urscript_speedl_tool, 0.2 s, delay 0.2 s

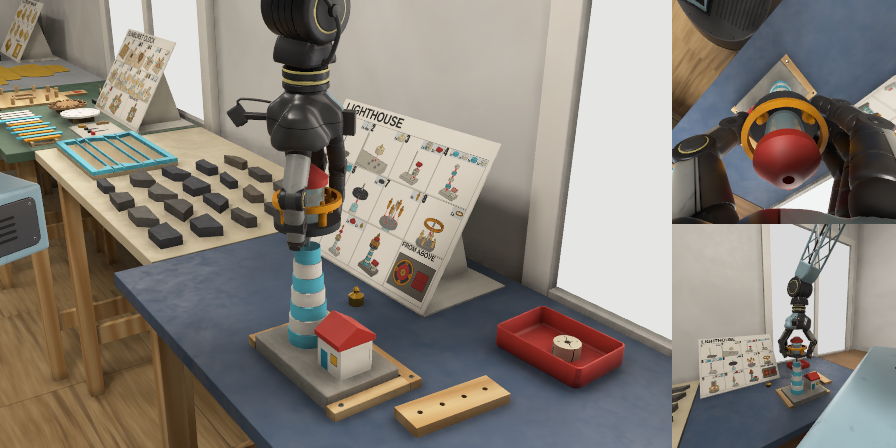R -40 358 935, -1 100 5, 19 -5 98, 86, tips 0 -56 176, 30 44 178, 0 54 178, -30 46 178. Camera 576, 0 37 93, 100 0 0

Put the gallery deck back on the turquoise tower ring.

speedl(in_tool([-0.001, -0.003, 0.060, 0.00, 0.00, 0.00]), a=5)
rq_move(136)
set_thumb([0.000, 0.000, 0.000])
set_index([0.000, 0.000, 0.000])
set_middle([0.000, 0.000, 0.000])
set_ring([0.000, 0.000, 0.000])
